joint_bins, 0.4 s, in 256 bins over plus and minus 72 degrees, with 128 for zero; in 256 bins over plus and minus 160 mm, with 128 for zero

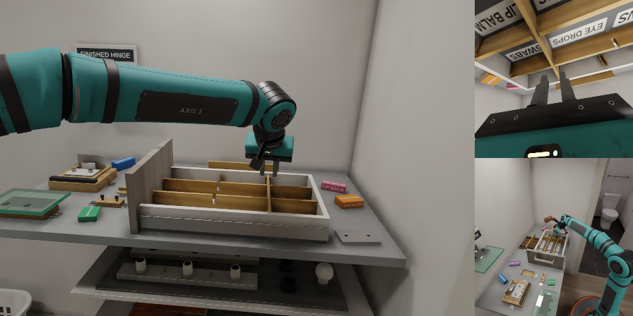R joints 48 3 95 26 60 -53, 605 -469 114, 55 -3 -84, 5 100 0, 22. Base. Camera -139 -471 398, 94 11 -32, 13 -99 3

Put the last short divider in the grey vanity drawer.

111 128 124 93 117 198 52 128 128 128
